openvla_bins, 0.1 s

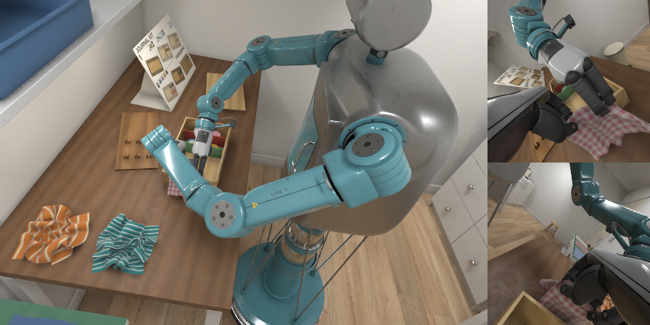R -141 32 988, -18 85 49, -13 47 -87, 0, tips 16 43 122, 20 58 124, 4 57 124. L -214 16 988, -14 70 70, -12 69 -72, 0, tips 16 -42 122, 20 -56 125, 4 -56 124. Base. Camera 853, 14 -70 -70

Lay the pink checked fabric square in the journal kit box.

128 128 128 128 128 128 0 128 128 128 128 128 128 128 128 128 128 128 128 128 128 128 0 128 128 128 128 128 128 128 128 128 129 111 128
